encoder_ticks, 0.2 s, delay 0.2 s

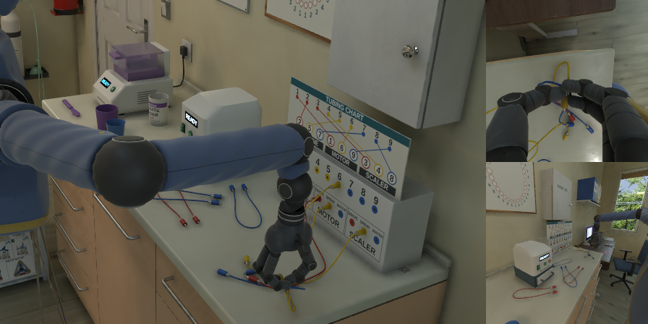R joints 128 69 -134 105 -80 11 -58, 653 -590 977, -1 1 -100, -100 0 1, 0, tips 0 -13 160, 15 1 159, -15 12 162. Torso joints 686. Base. Camera 79 -1747 1909, 33 84 -44, 94 -34 5
3506,2839,527,3247,1142,2169,1384,0,0,-13,160,15,1,159,-15,12,162,686,0,0,2048

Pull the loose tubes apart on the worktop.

3500,2842,525,3249,1149,2151,1373,0,0,3,149,15,-8,153,-15,-3,153,686,0,0,2048
